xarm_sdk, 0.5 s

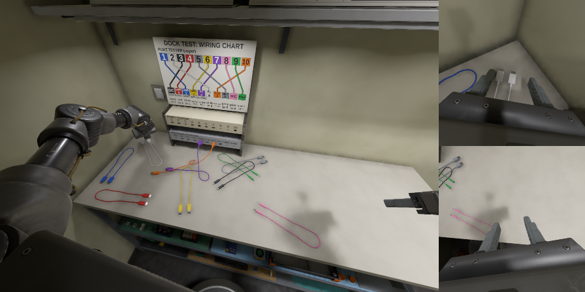R 474 -399 244, 41 14 -90, 34 -94 1, 50. L 690 650 77, 44 56 -70, 78 -62 0, 72. Base. Camera 130 24 656, 70 21 -69, 29 -96 0
right.set_servo_cartesian([474.0, -399.4, 244.0, 179.5, -25.6, 20.1])
right.set_gripper_position(387)
left.set_servo_cartesian([689.9, 650.1, 77.3, -179.6, -45.4, 51.3])
left.set_gripper_position(555)
base.move(0.0, 0.0, 0.0)

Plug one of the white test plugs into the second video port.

right.set_servo_cartesian([473.5, -399.6, 244.0, 179.6, -25.6, 20.1])
left.set_servo_cartesian([707.9, 660.0, 58.9, -180.0, -46.0, 52.4])
